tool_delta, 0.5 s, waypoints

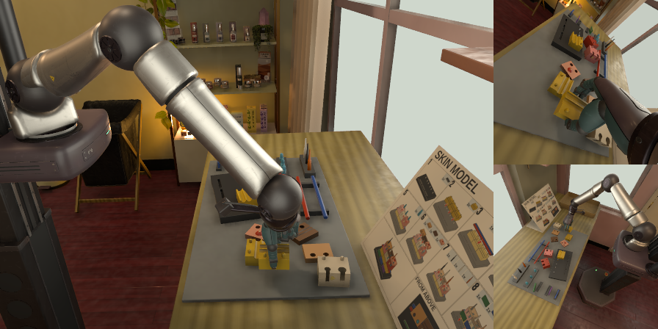R 38 542 679, 0 100 0, 9 0 100, 47, tips 15 15 124, 24 77 125, 6 78 125, -10 41 58, -21 40 53. Base. Camera 615, -2 43 90, 100 4 0

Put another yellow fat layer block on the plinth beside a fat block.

R524581468500500450485t503531492i499485497m500485496r500500499l500501499 B500500500
